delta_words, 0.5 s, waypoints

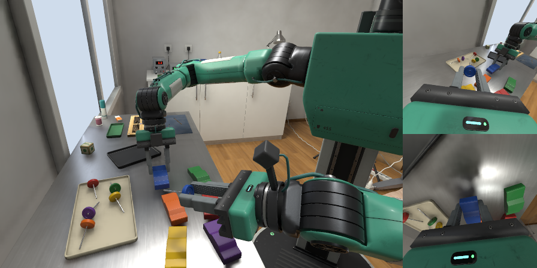R -122 384 590, 9 96 -28, 97 -2 25, 40. L -11 260 321, -85 24 46, 48 0 88, 29. Camera 1238, 1 41 91, 100 -2 0

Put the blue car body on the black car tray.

R right 16 up 60 near 87 cw 21 tipright 7 close 10 L right 0 close 29
